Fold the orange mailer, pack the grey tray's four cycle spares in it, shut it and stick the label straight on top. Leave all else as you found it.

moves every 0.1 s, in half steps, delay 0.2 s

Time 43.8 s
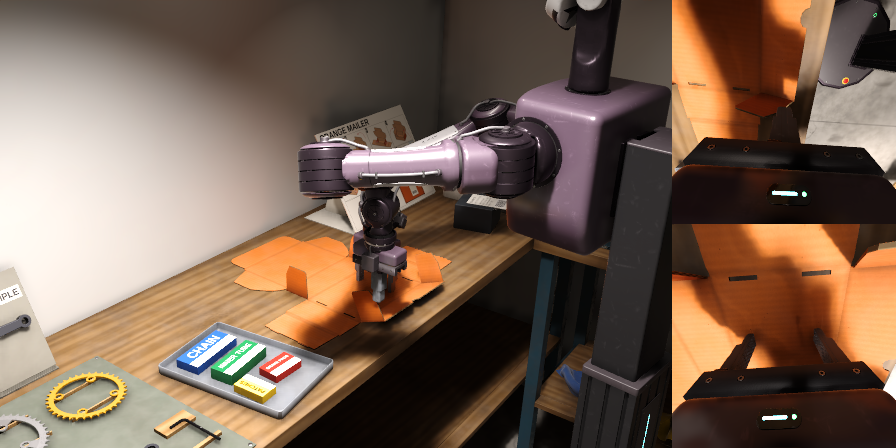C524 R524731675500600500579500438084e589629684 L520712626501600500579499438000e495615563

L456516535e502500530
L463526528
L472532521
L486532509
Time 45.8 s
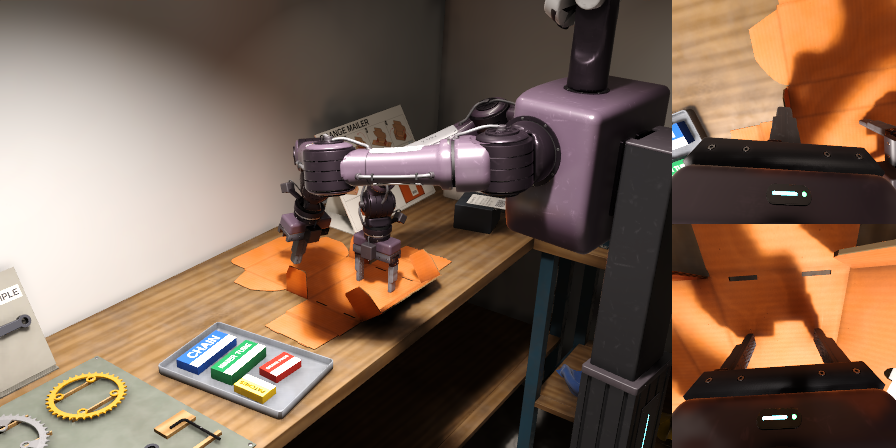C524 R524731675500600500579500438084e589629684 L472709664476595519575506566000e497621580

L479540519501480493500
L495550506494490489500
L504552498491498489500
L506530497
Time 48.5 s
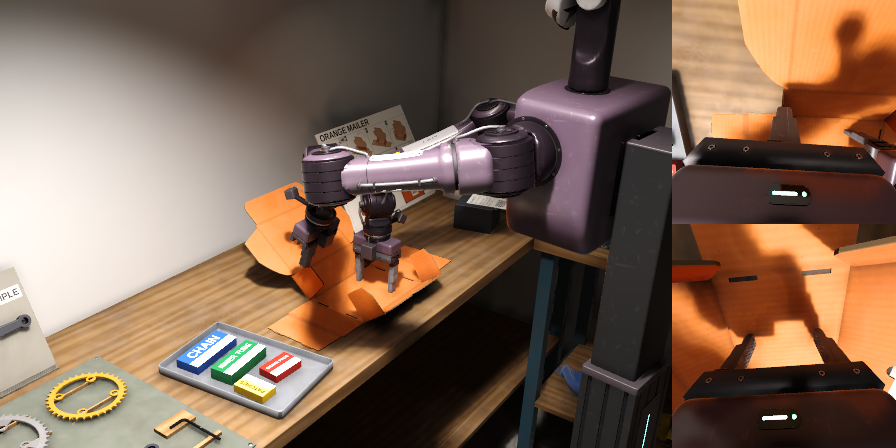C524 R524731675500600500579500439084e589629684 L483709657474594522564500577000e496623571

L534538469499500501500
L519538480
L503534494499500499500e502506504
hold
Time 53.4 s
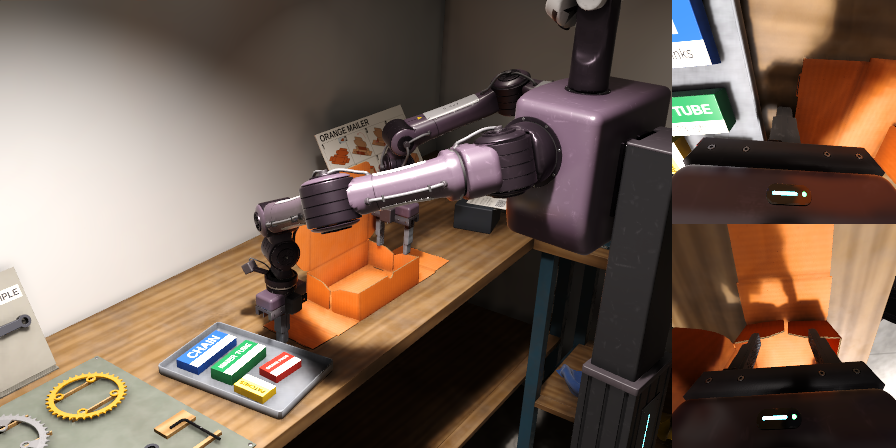C524 R535715692499600500579501439069e603617701 L470732612499600500563501577000e497626553

L518504519
L513502515
L509496511
L509488511
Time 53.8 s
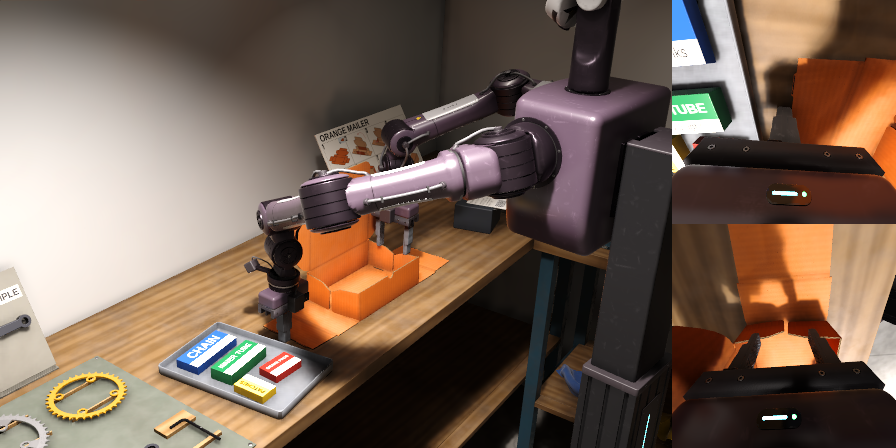C524 R535715692499600501579501439069e603617701 L471732613499600499563501577000e496627554

L512474514
L513464515
L516462521
L519462523
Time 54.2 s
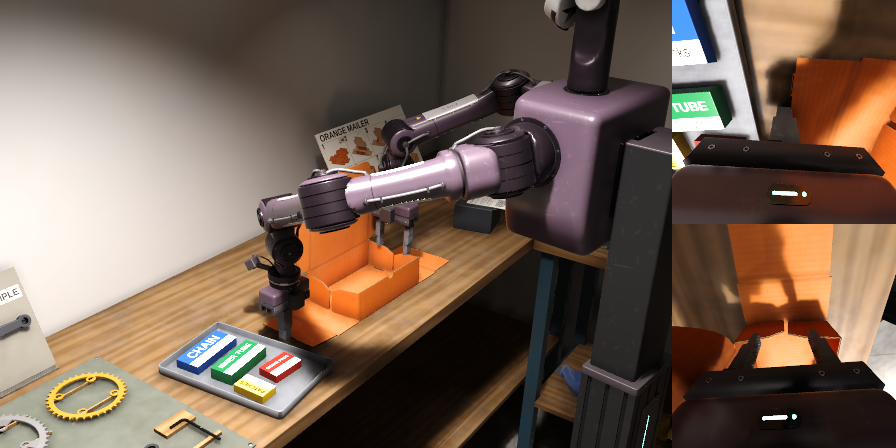C524 R535715692500600501579501439069e603616701 L472729614499600499563501578000e496625553

L522464529
L521472525
L500502500
L478532474
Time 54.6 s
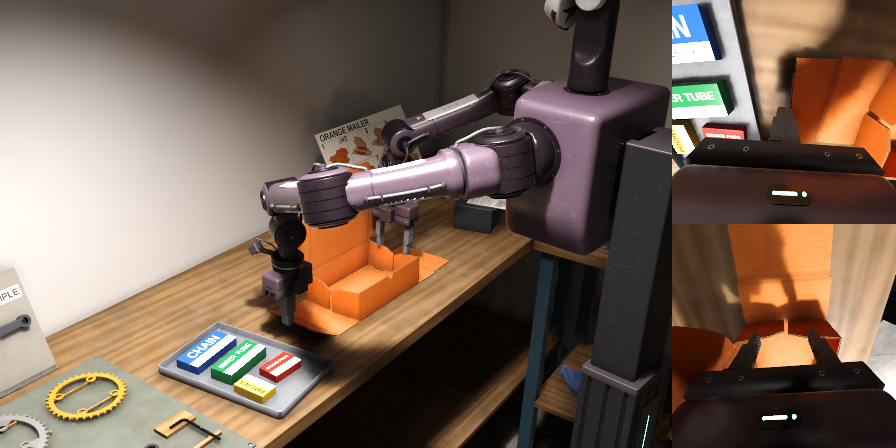C524 R535715692499600501579501439069e603617701 L474721616499600499563502578000e496623553

L479552475e501512501
L493558490
L506536508
L513506515
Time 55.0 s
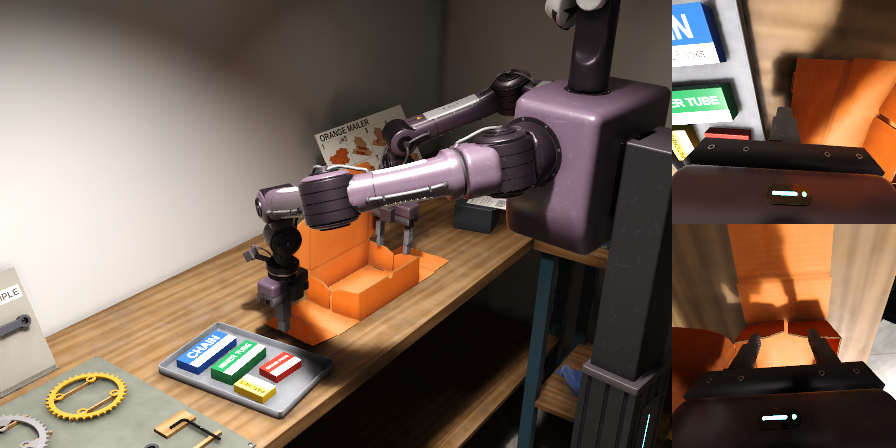C524 R535715692499600500579501439069e603616701 L471729613500600500564500577000e496625553

L515480517
L516466518
L516460524507500504500
L518458531512500511500
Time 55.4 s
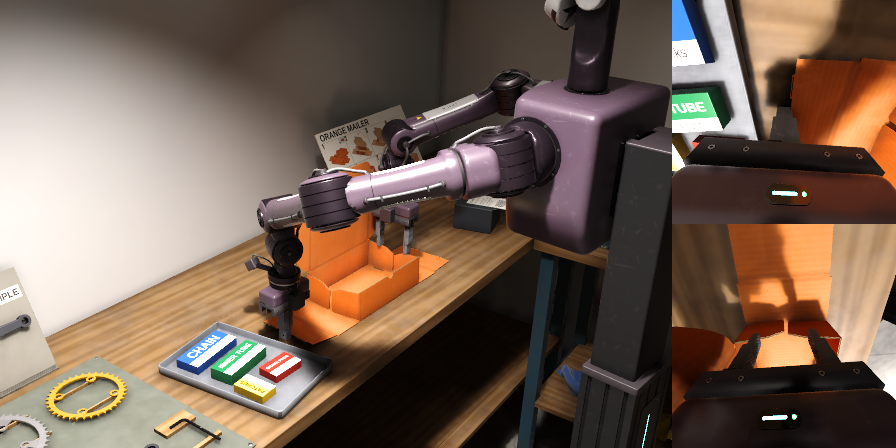C524 R535715692500600501579501439069e603616701 L472729614499600499563501578000e496625553

L521460539515500514500
L524464547516500515500
L529470557519502518500
L531478560517502516500
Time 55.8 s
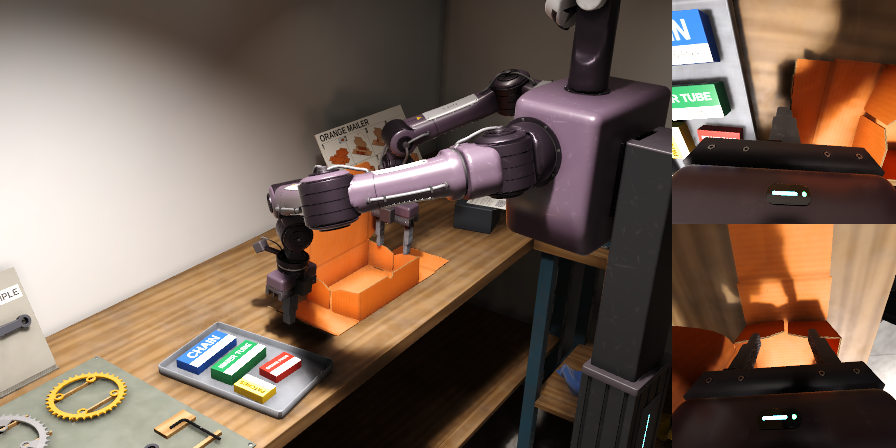C524 R535715692499600501579501438069e603616701 L475720618490599506563501578000e497622548

L521488536510500510500
hold
L500498503
hold
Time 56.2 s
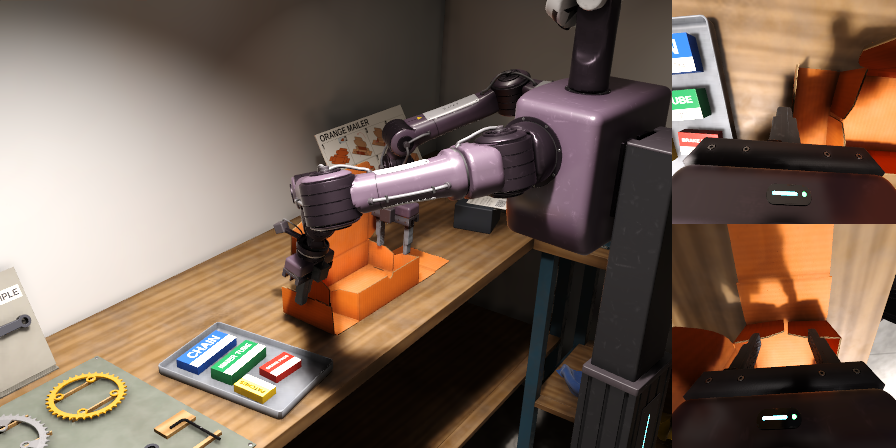C524 R535715692499600500579501438068e603617701 L480716628481597516564500577000e497623547

hold
L506486517507500510540
L509472531512500517540
L517464535509500511540e496488510
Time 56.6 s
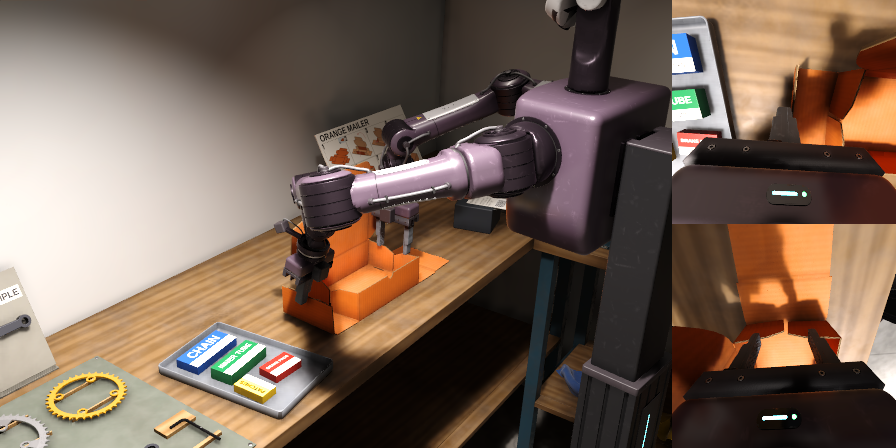C524 R535715692499600500579501438068e603616701 L479716628480597517563500577000e497622547

L524462536504500504540
L532468541500502500540
L535474544500502500540
L532486541500500500540
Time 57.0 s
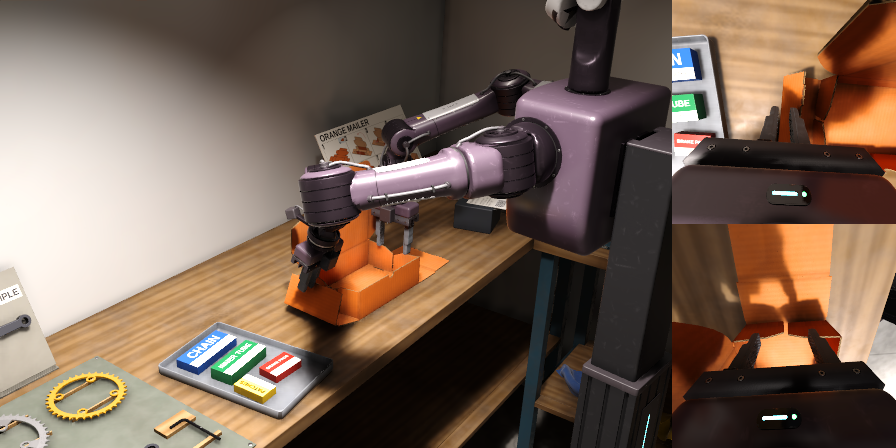C524 R535715692499600500579501439068e603617701 L483708635473594522564500577030e496621551

L532502539500498500533
L532516536
L531526534
L523534528
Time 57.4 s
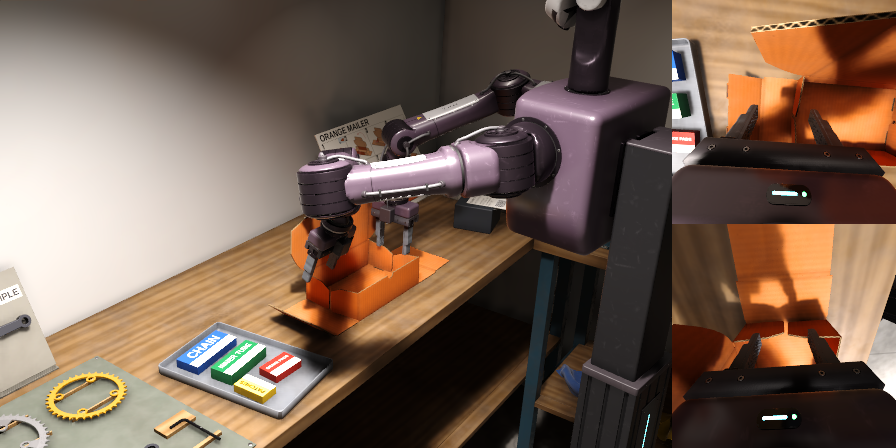C524 R535715692499600500579501439067e603617701 L491706644473594522563500577085e495622560

L516542518
L506544508e503512517
L499544499e503512506
L496538496500502500500
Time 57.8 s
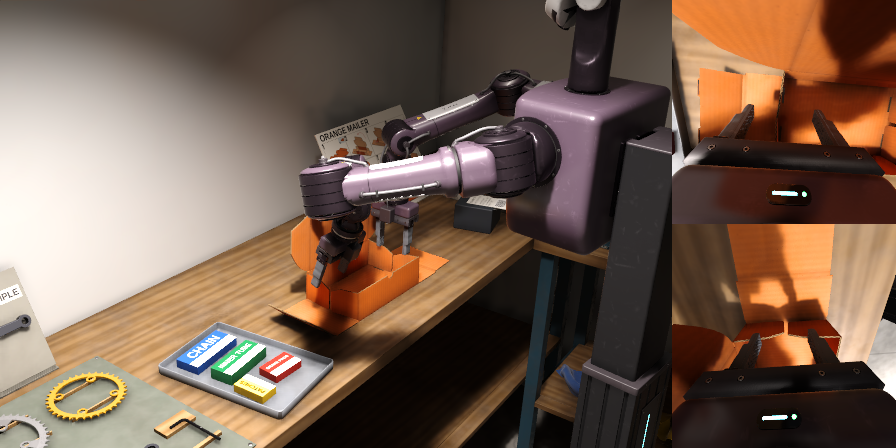C524 R535715692499600500579501439067e603617701 L495715649473594522563500577085e496626566

L497532494
L497516497
hold
hold
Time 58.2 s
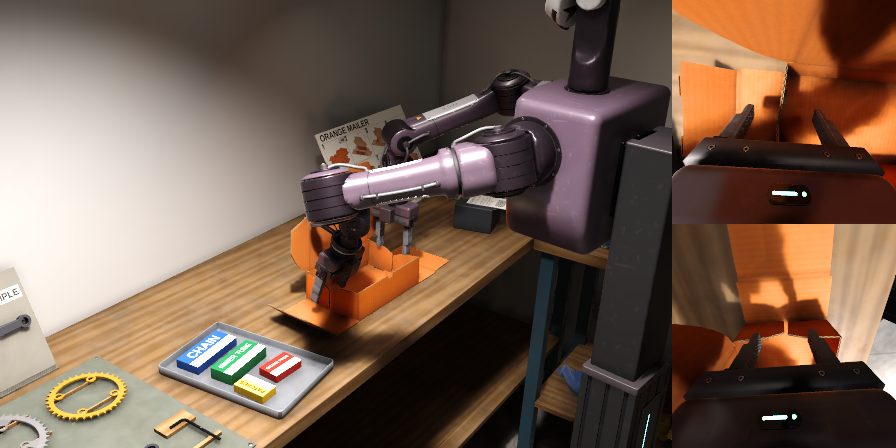C524 R535715692499600500579501439067e603616701 L494723648474594522564500577085e497629565

hold
L503524500500498500460
L503544500500498500460
L503532500500500500460
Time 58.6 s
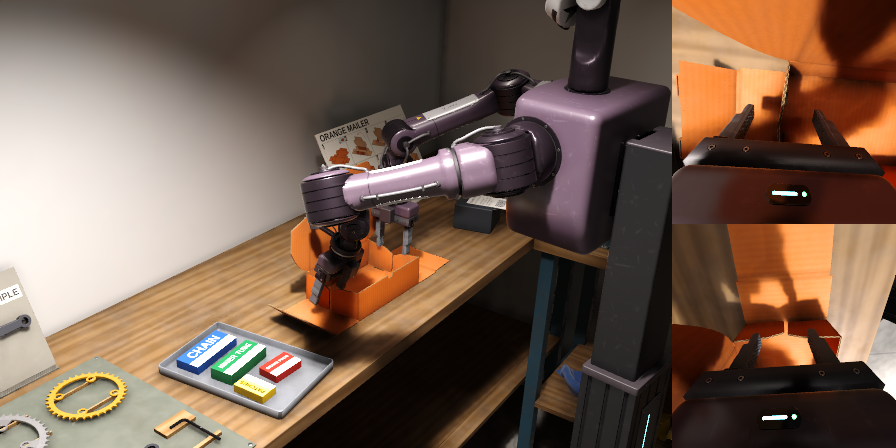C524 R535715692499600500579501439067e603616701 L494725648473594522563500577085e497630565

L501510501500500500460
L500500503500500500460
L501498501500500500460
L501498501500500500460
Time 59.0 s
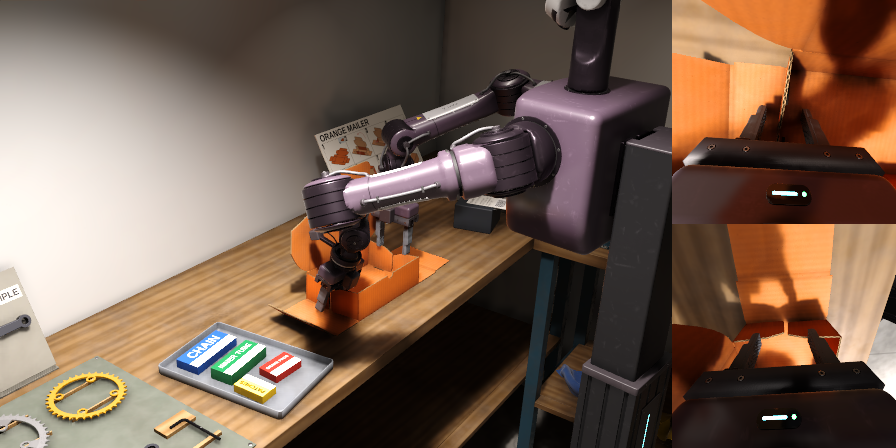C524 R535715692499600500579501439067e603616701 L494729647474594522563500577045e497632566

L501500501500500500460
L500500503500500500465
hold
hold
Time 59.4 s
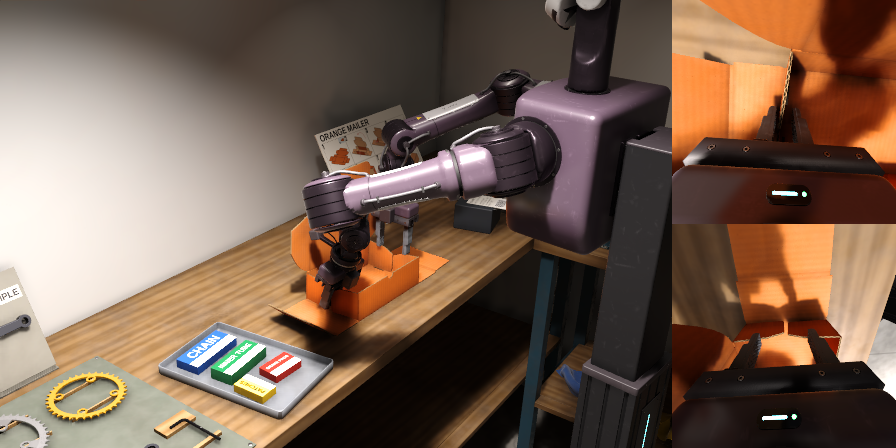C524 R535715692499600500579501439067e603616701 L494729647473594521563500577008e497632565

hold
hold
hold
hold
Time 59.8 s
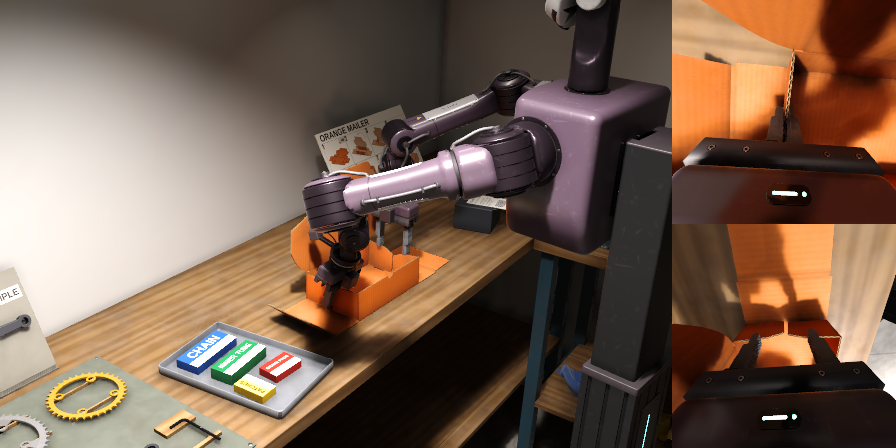C524 R535715692499600500579501439067e603616701 L494729647474594522564500577003e497632566

R508528500 L503500503500500500513
R508530500
hold
L503494503
L501462501
L499428501e491468492
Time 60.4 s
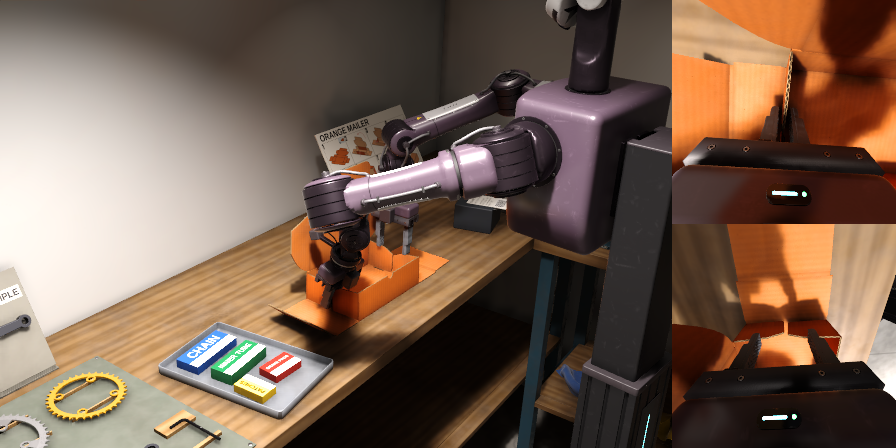C524 R535715692499600500579501439067e603617701 L494729647474594522564500577016e497632566

L499416499e490460490
L494422492e492464485
L474450467
L452480441
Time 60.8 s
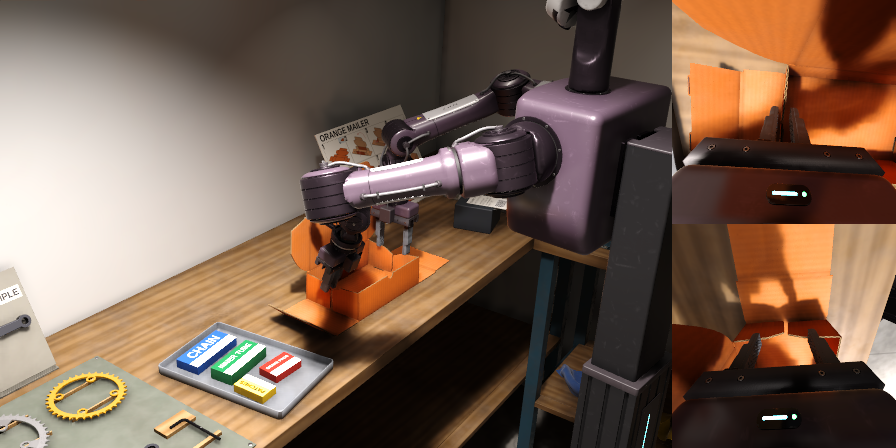C524 R535715692499600500579501439067e603617701 L494713647474594522564500577016e496624562

L437498421500498500500
L430506414
L430508414
L433510420
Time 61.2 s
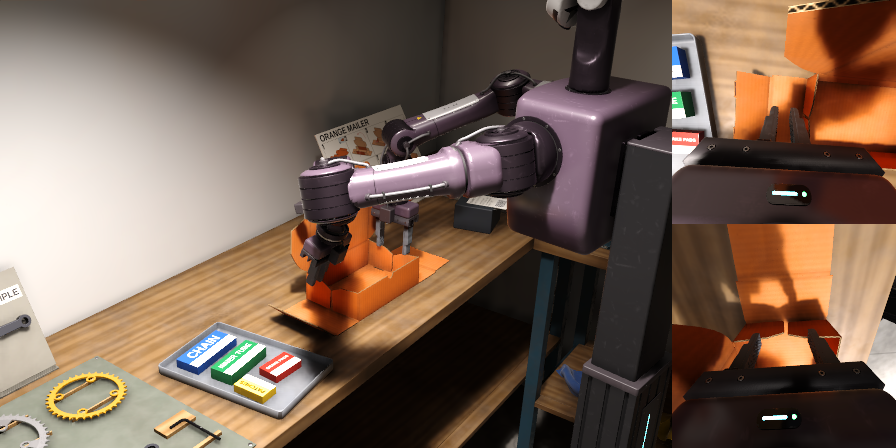C524 R535715692499600500579501439067e603617701 L483709632473594522563500578016e497621545

L447522437
L465538459e508498480
L484554482
L497558500
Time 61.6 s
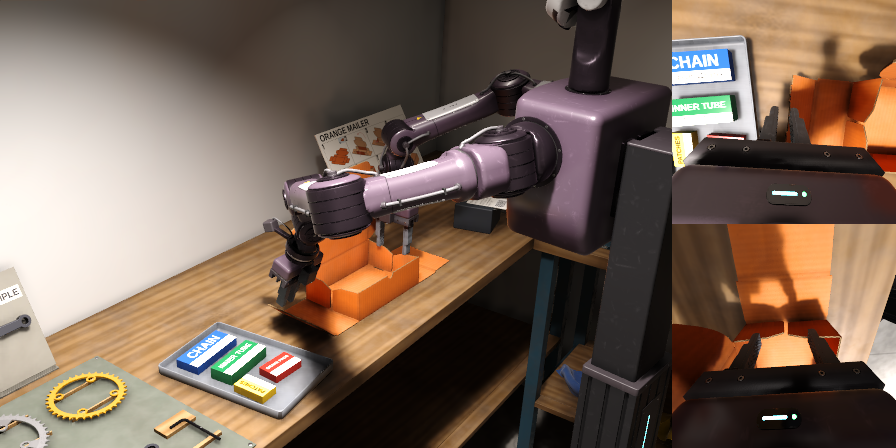C524 R535715692499600500579501439067e603617701 L469713616474594522563500578016e501620533

L510542512
L516516521
L516496521
L515486519
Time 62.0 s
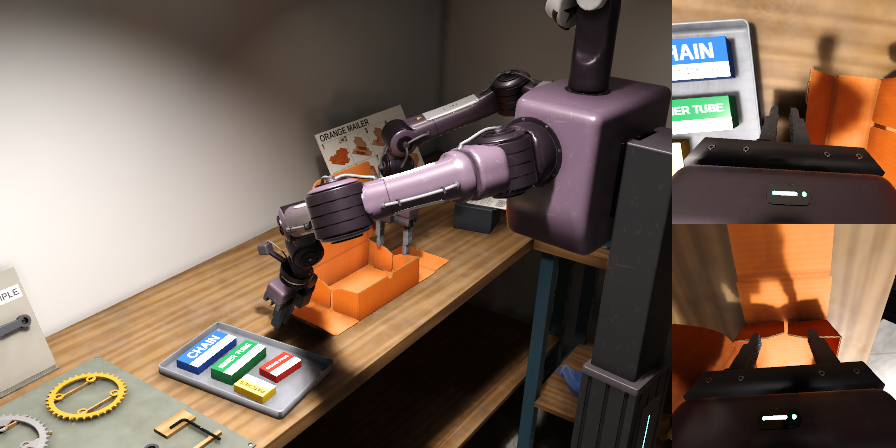C524 R535715692499600500579501439067e603617701 L469723616473594522563500578016e500623537

L519484523
L525482529
L531484537
L531482540
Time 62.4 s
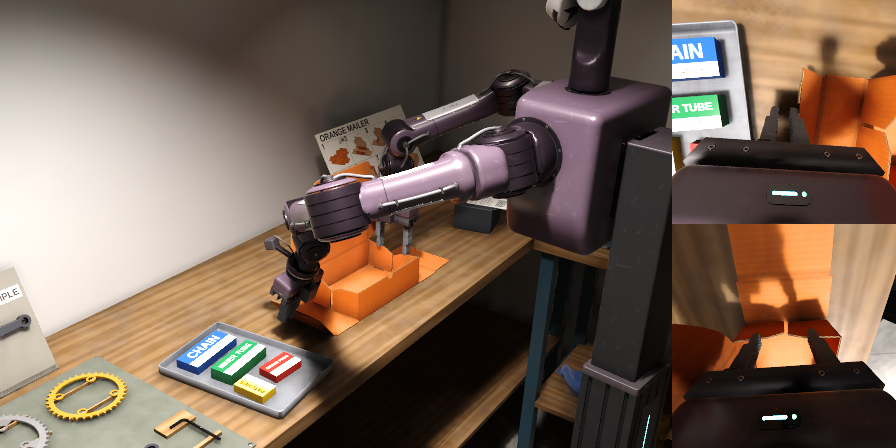C524 R535715692499600500579501439067e603617701 L473720620473594522563500578016e499623539

L532476541
L534468543e490492534
L537462548
L540462551
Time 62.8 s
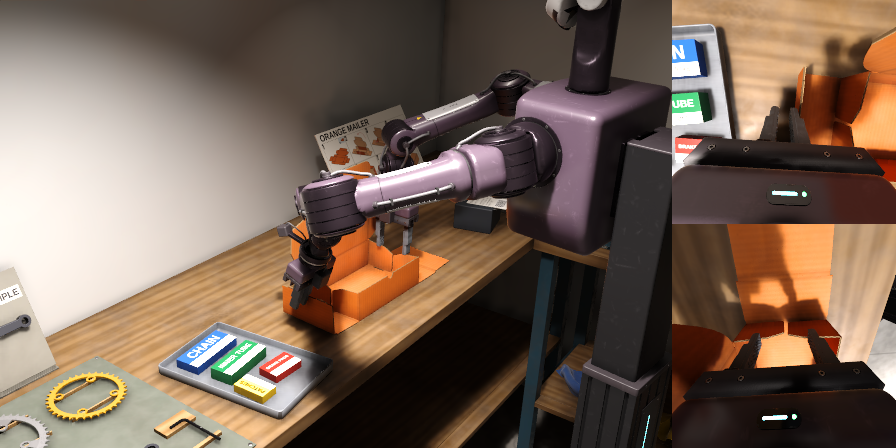C524 R535715692499600500579501439067e603617701 L480716629473594522563500578016e497622545

L525476535
L509492514
hold
hold
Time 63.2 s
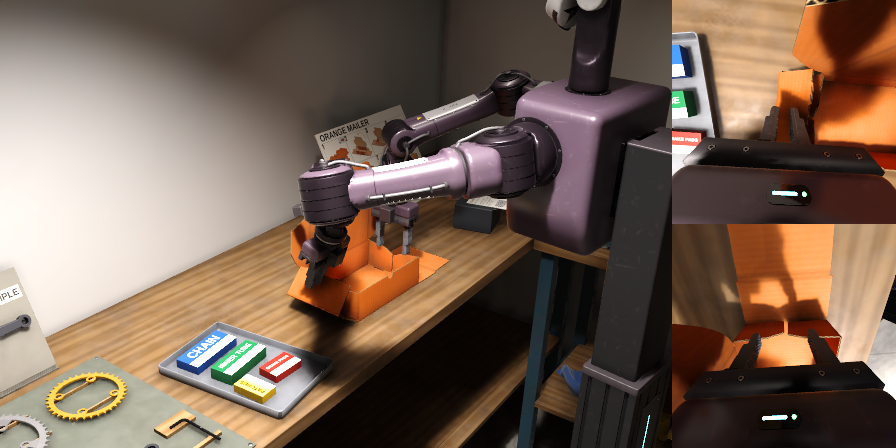C524 R535715692499600500579501439067e603617701 L486709636473594521563500578016e496622551

hold
L502500504
L503498508500502500540
L506496514500502500540
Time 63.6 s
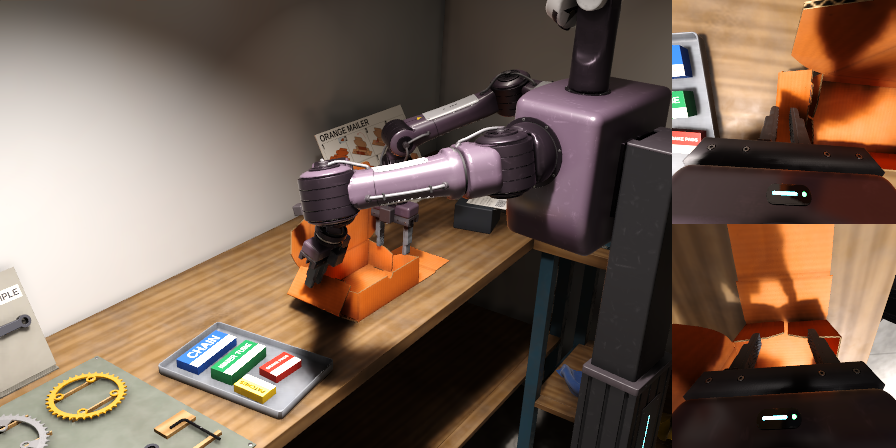C524 R535715692499600500579501439067e603617701 L486709636473594522563500578016e496622551

L509496520500500500540
L512496519500500500540
L512496519500500500540
L515498519500500500540
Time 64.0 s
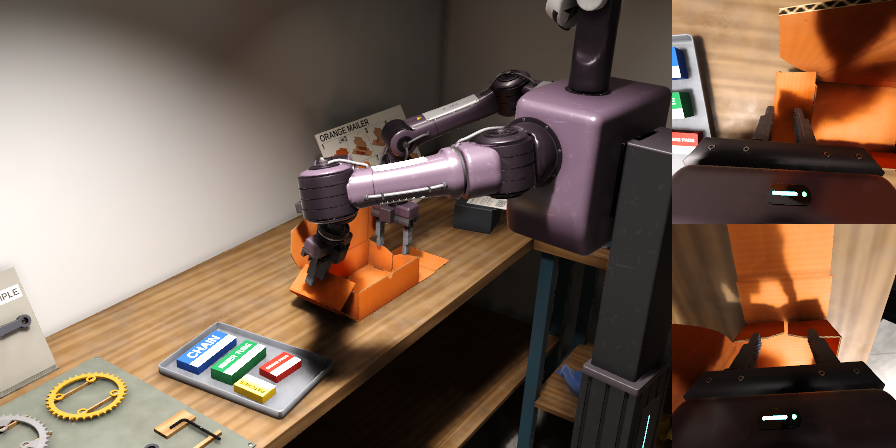C524 R535715692499600500579501439067e603617701 L488708639474594522564500577042e496622554

L515500519500500500530
L515504519
L515508519
L513510518
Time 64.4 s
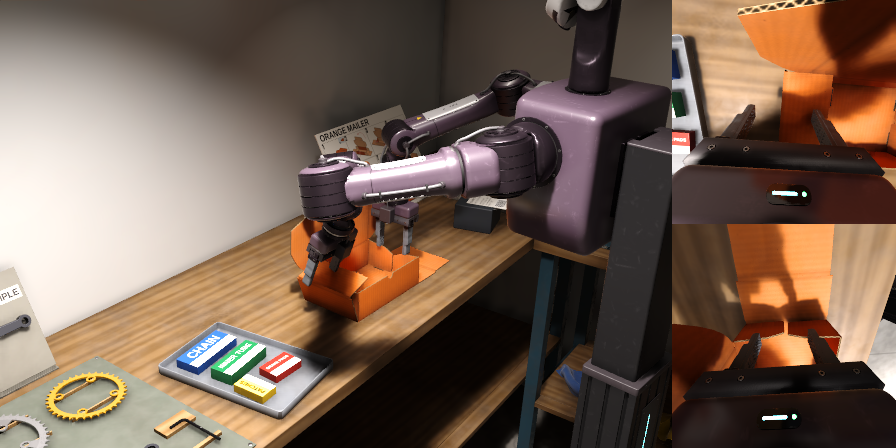C524 R535715692499600500579501439067e603617701 L491708643474594522564500577085e495623558

L513514518
L513518518
L515524517
L510530512e502508518
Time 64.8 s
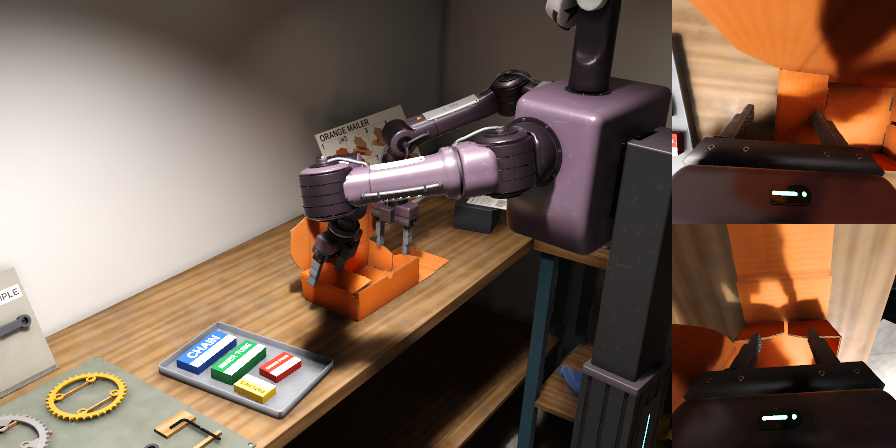C524 R535715692499600500579501439067e603617701 L493711647474594522564500577085e496625563

L506532508
L500532503
L499536499
L497536494
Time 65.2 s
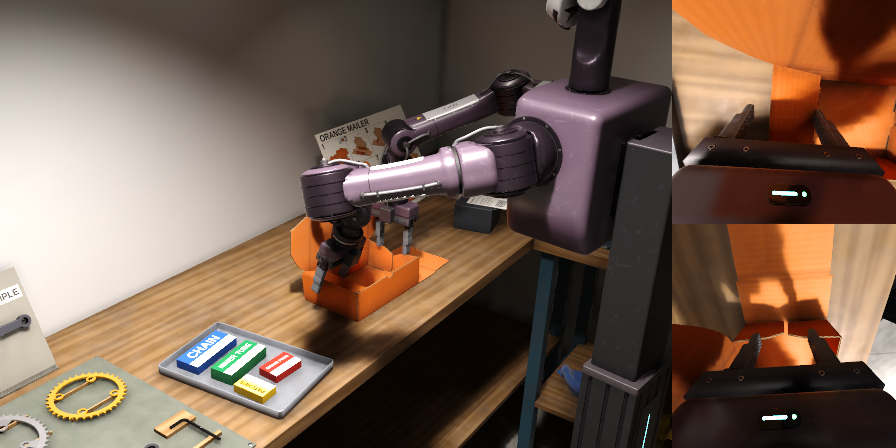C524 R535715692499600500579501439068e603617701 L495717649474594522564500577085e496627565

L496532493
hold
hold
L497528492
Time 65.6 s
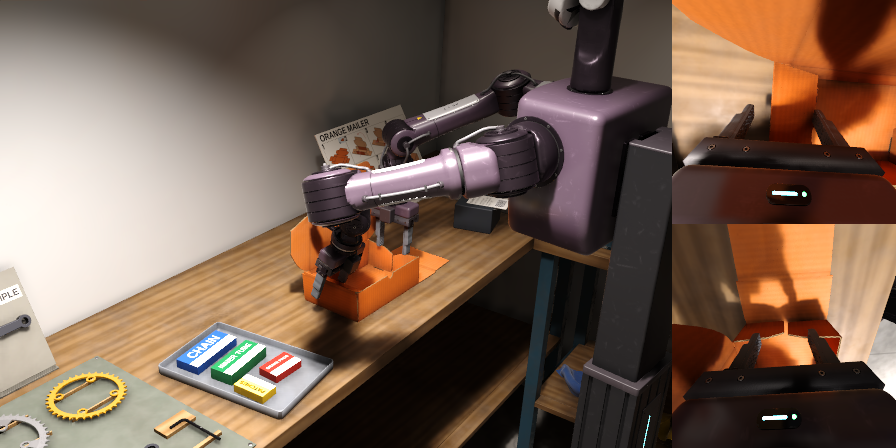C524 R535715692499600500579501439067e602617701 L495719649475593525564497577085e496628563

hold
L497540492490498505460
L497562492490498505460
L494570489490500505460
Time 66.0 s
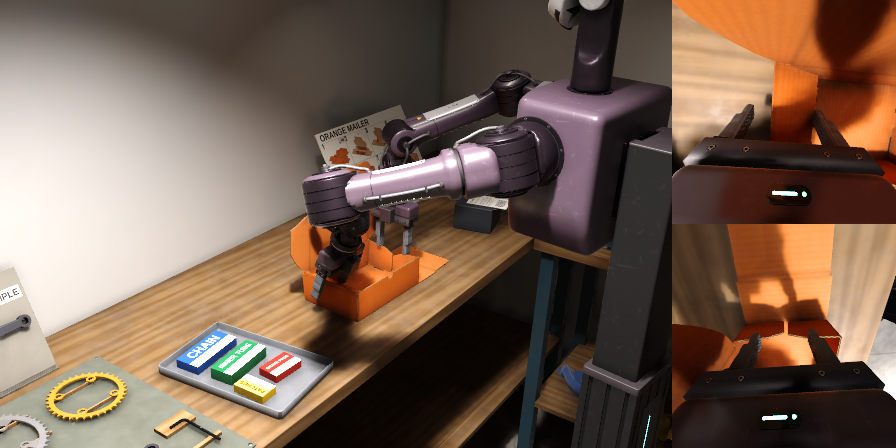C524 R535715692499600500579501439067e602617701 L495720649475593526564496577085e497628563

L491548492490500505460
L484522482490498507460
L478518474492496506460
R510532498 L478518474492496506490
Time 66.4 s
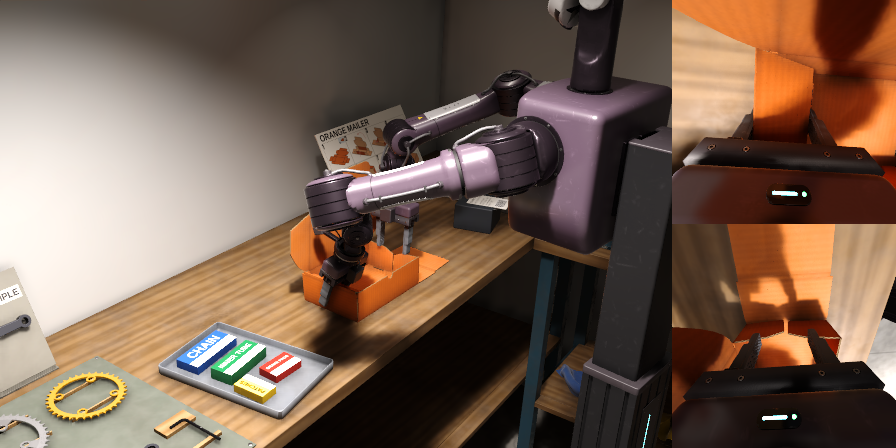C524 R535715693498600499579501439067e603617701 L497727651476594526565496576061e497632566

L478518474492496506490
L478518474493496504490
hold
hold
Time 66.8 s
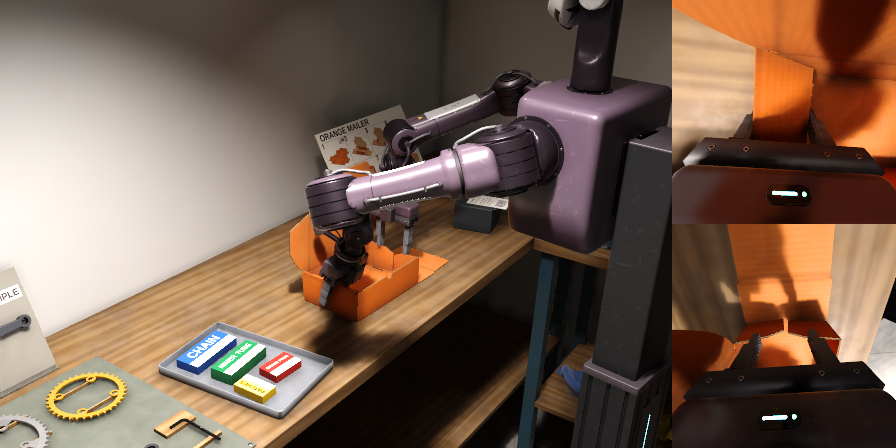C524 R535715692498600499579501439067e603617701 L497727651475594525564496576061e497632566

L479516475493498504500
hold
hold
hold
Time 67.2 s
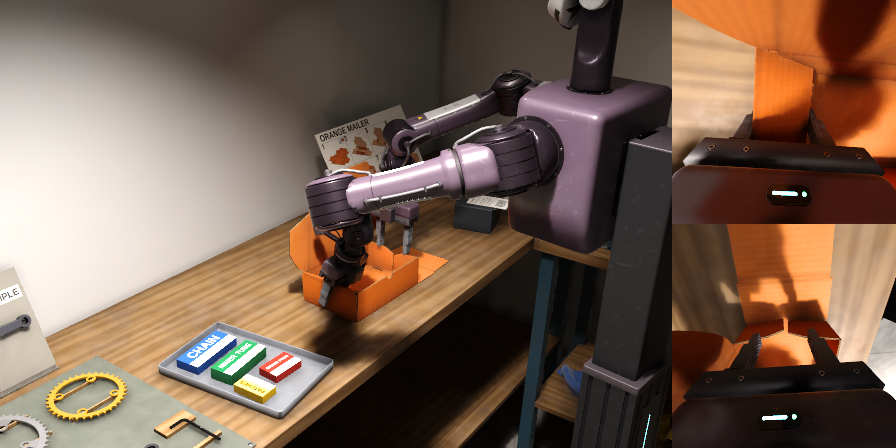C524 R535715692498600499579501439067e603617701 L497727651475594525564497576061e497632566

hold
hold
L493512490
L501508501493498502500e502500530
L507510507490498499500
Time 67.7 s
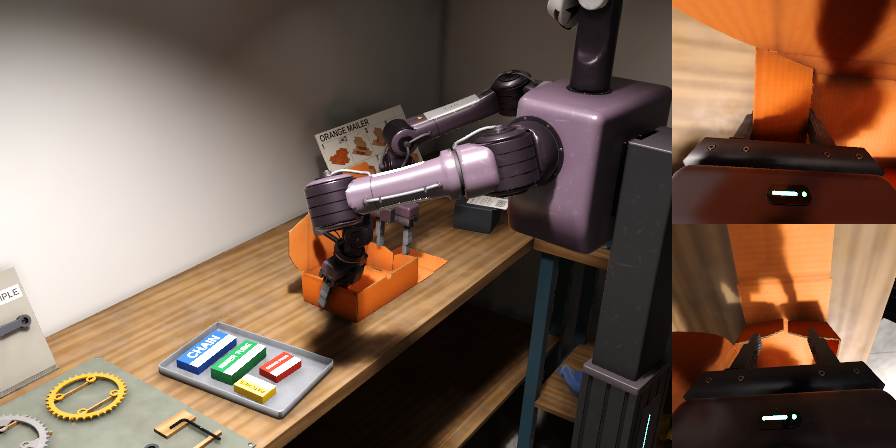C524 R535715692498600499579501439067e603617701 L497727651475594524564497576060e498632566

L511514505487498493500
L514522500481500485500
L517526494477502478500
L515528487474502475500
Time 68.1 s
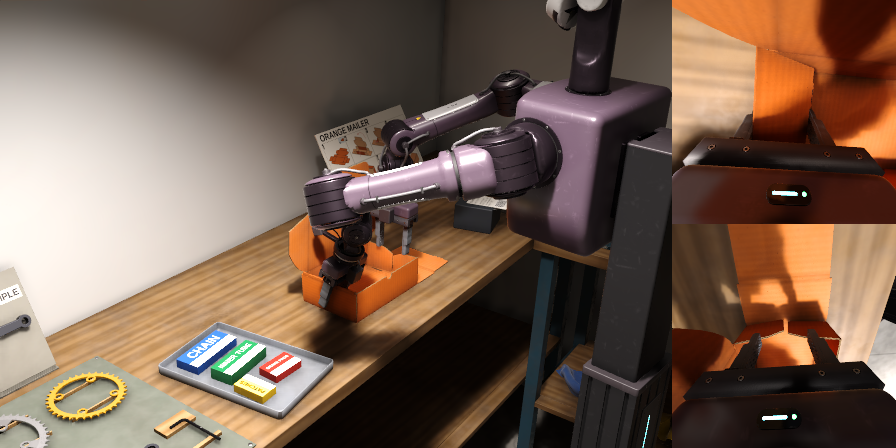C524 R535715692499600501579501439066e602617701 L497728650478596520563498578060e498632570

L512528481474502478500
L508522486480500486500
hold
L503518491
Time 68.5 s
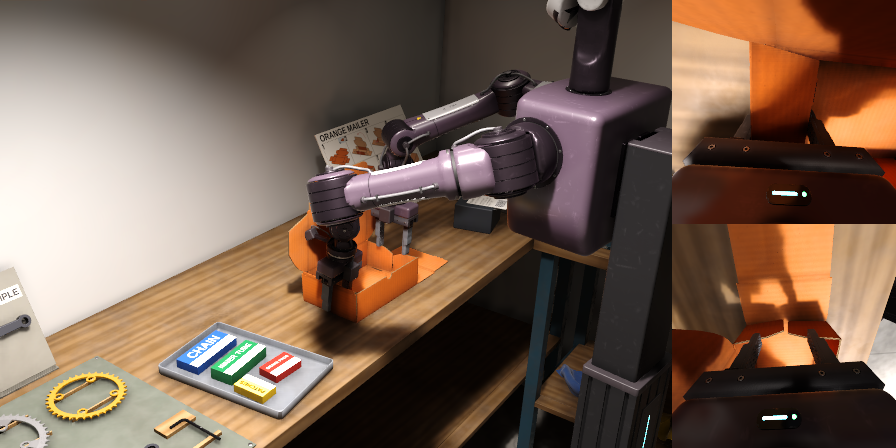C524 R535715692499600500579501439066e603617701 L499730648495600507563497577059e499633576

L503518491493502502490
hold
L503516494492502500537
L503506497490502496500
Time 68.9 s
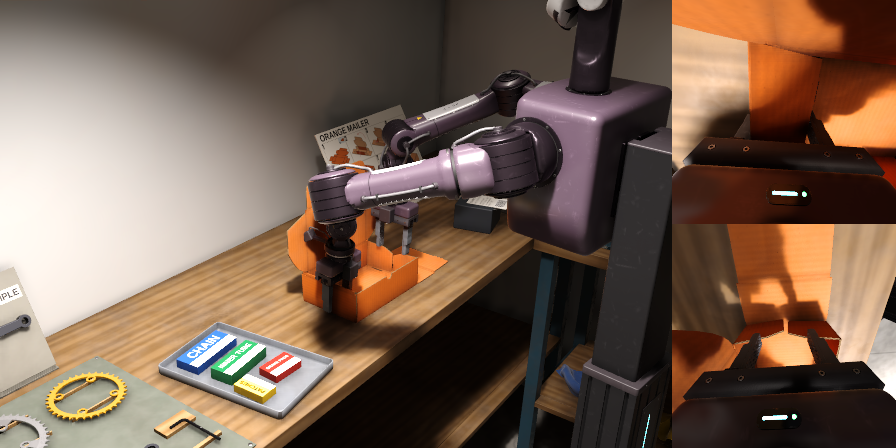C524 R535715692499600500579501439066e603617701 L499730648496600506563498578058e499633577

L500496500488502492500
L499490501
L497488500
L493486490
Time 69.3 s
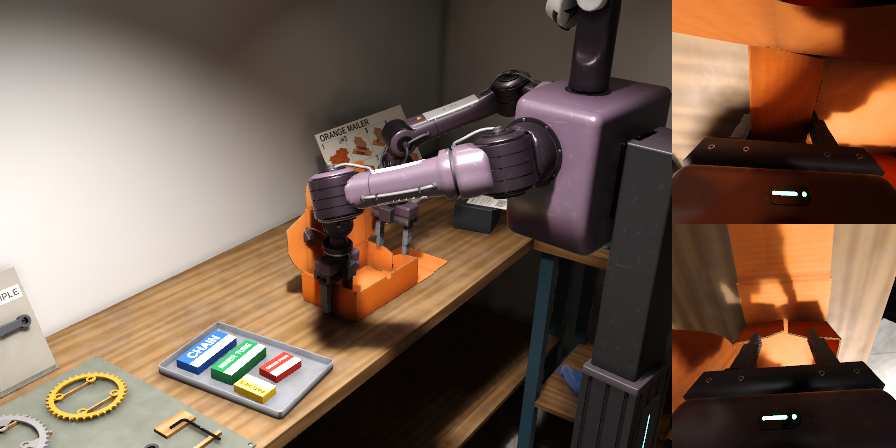C524 R535715692499600500579501438066e603617701 L499729648500600502563498578079e499632579

L485480481
L477472472503500497500
L472464465508500491500
L471452464518500484500e486474421
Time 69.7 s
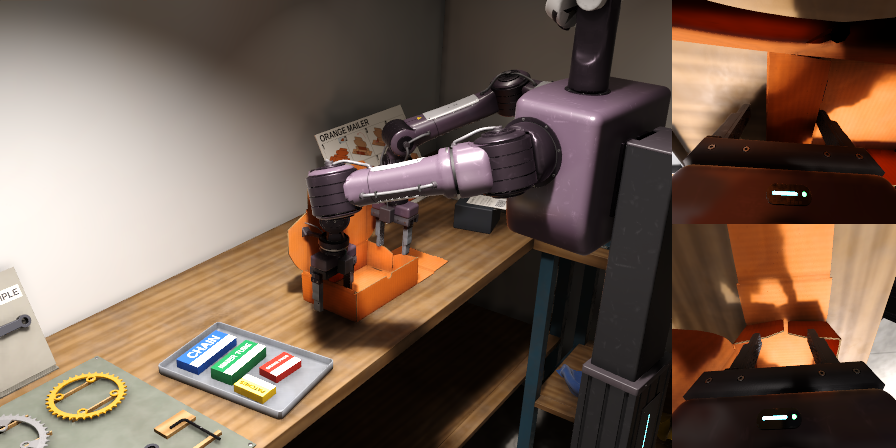C524 R535715692499600500579501438066e603617701 L496724645501600502563498577098e498630574

L466444457526500478500e490472403
L457440446532498472500
L451442438536498468500
L466446454544500465500
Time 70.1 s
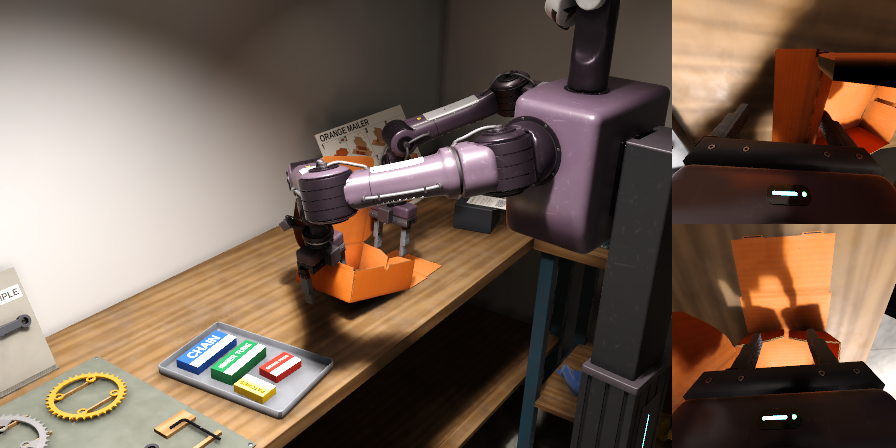C524 R536718692500600499579499438065e603618701 L490713637518596521561473574096e496625554

L470460456546500463500
L472482457541500465500
L473502464539500468500
L479514475533500474500
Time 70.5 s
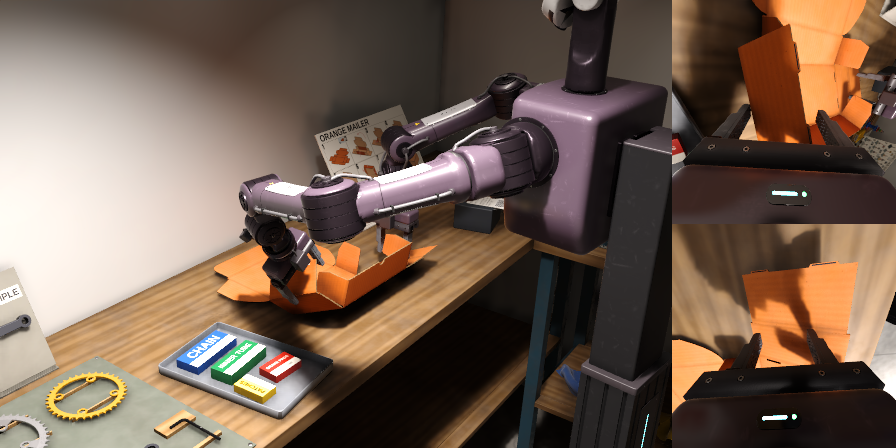C524 R536719692500600500579500439065e603618701 L482704627542576550548435559096e500624538

L487518482525500479500
L495510490514500488500
L503502497
hold
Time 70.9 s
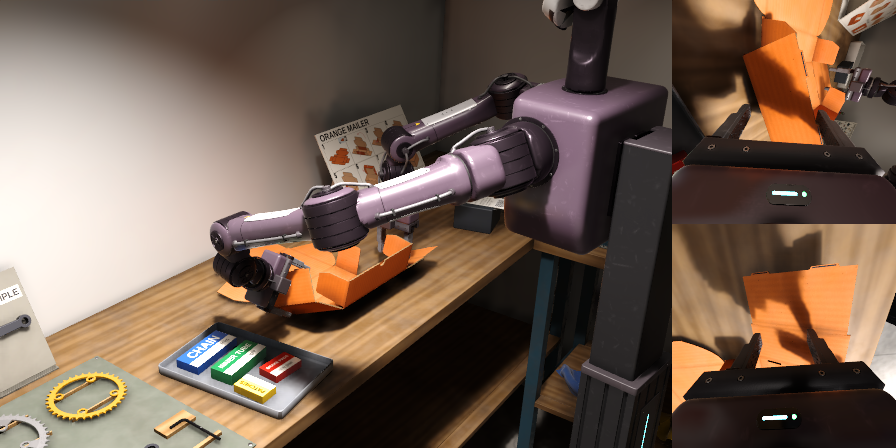C524 R536719692500600500579500439065e603618701 L477707623552557563537418544096e500628540

hold
hold
hold
hold
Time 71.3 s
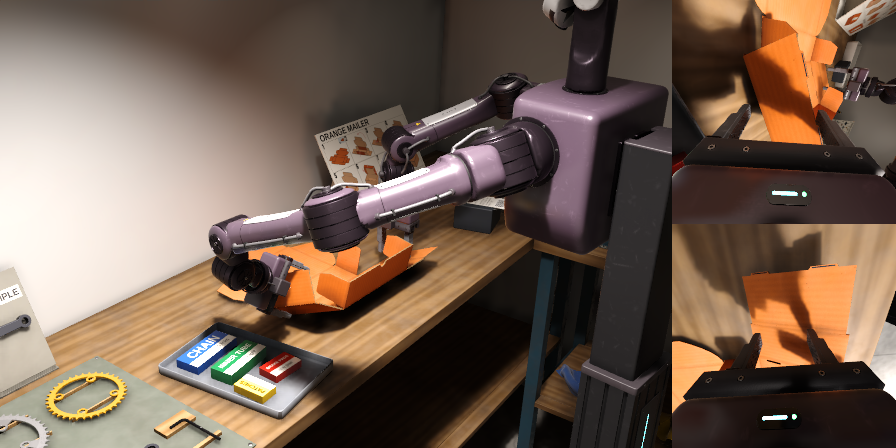C524 R536719692500600500579500439065e603618701 L478707622552557563537418544096e500628540

L506498500
L507498498
hold
hold
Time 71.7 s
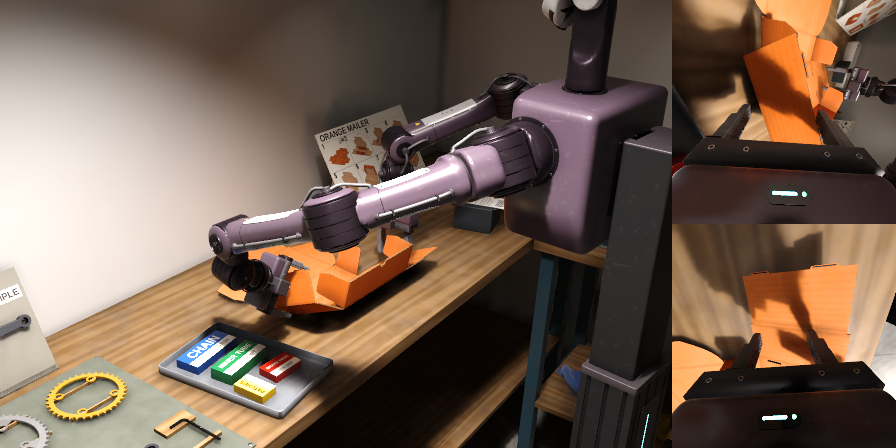C524 R536719692500600500579500439065e603618701 L478707622552557563537418544096e500628540

hold
R503516500 L501486499500498500490
R503534500 L500474494500500503500
R504542498e487520485 L498470493500506508500
R503544500 L498470493501512517500
